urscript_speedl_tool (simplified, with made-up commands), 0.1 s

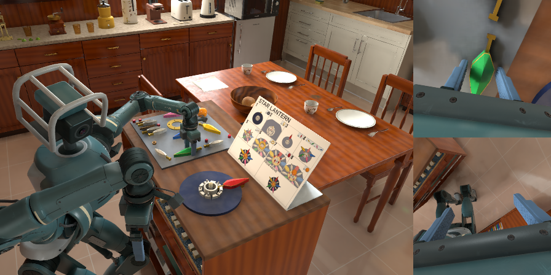R -133 632 529, 0 100 0, -1 0 -100, 110. L -54 887 1236, 0 100 0, 51 0 -86, 52. Base. Camera 911, 1 55 83, 100 -2 0

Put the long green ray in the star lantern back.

right: speedl(in_tool([0.000, 0.000, 0.000, 0.00, 0.00, 0.00]), a=5)
right: rq_move(0)
left: speedl(in_tool([0.000, 0.000, 0.000, 0.00, 0.00, 0.00]), a=5)
left: rq_move(228)
set_base([0.000, 0.000, 0.00])
